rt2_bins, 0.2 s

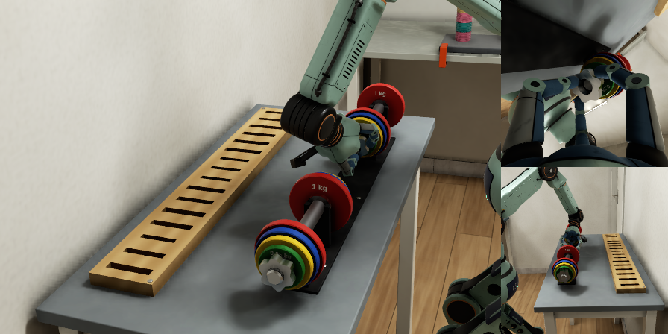R 309 168 78, -11 -83 -55, 16 -56 81, 39, tips 0 -18 141, 32 6 144, -32 8 144. Base. Camera 0 1406 635, 36 -83 -42, -93 -37 -6

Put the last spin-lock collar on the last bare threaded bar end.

0 128 130 128 128 128 128 211 128 127 128 128 128 128 128 128 128 128 128 128
